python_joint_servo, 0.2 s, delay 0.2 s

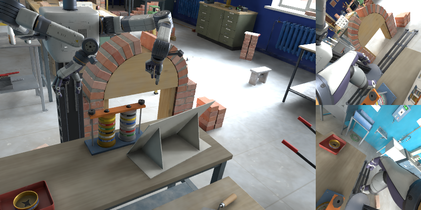R joints 117 18 -120 97 103 -103 161, 510 -149 313, 0 0 -100, -4 -100 0, 60, tips 15 9 124, 24 84 125, 6 84 125, -10 40 66, -21 39 60. L joints 109 37 -116 79 119 -115 -162, 510 291 312, 0 0 -100, 94 -34 0, 60, tips 15 -9 124, 23 -84 125, 6 -85 125, -10 -41 66, -21 -39 60. Torso joints 838. Base. Camera 1555 -395 856, -72 50 -49, 52 85 10
right.servo_j([2.047, 0.315, -2.096, 1.698, 1.792, -1.796, 2.806])
right.gripper.move(0.060)
right.move_thumb(0.015, 0.009, 0.124)
right.move_index(0.024, 0.084, 0.125)
right.move_middle(0.006, 0.084, 0.125)
right.move_ring(-0.010, 0.040, 0.066)
right.move_little(-0.021, 0.039, 0.060)
left.servo_j([1.902, 0.647, -2.027, 1.380, 2.076, -1.999, -2.824])
left.gripper.move(0.060)
left.move_thumb(0.015, -0.009, 0.124)
left.move_index(0.023, -0.084, 0.125)
left.move_middle(0.006, -0.085, 0.125)
left.move_ring(-0.010, -0.041, 0.066)
left.move_little(-0.021, -0.039, 0.060)
torso.move(0.838)
base.move(0.000, 0.000, 0.000)

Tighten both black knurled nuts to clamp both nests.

finish()
